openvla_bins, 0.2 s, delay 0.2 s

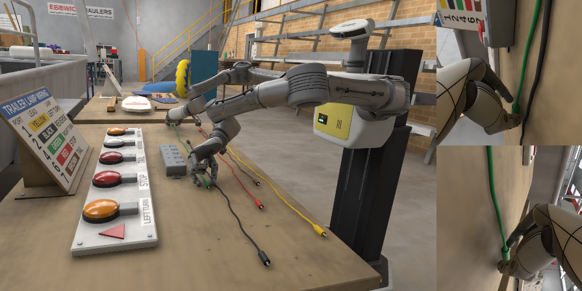R -249 -117 1598, -26 33 91, -96 2 -29, 13, tips 15 30 134, 17 72 135, 7 47 81, -11 43 72. L -39 109 871, 18 80 -58, 96 -2 27, 12, tips 15 -31 135, 17 -70 135, 7 -47 80, -11 -43 71. Base. Camera 370, 5 -96 -29

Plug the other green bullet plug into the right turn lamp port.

128 128 128 128 128 128 33 128 128 128 128 128 128 128 128 128 128 128 128 128 129 128 128 128 128 28 128 128 128 128 128 128 128 128 128 128 128 128 128 128 128
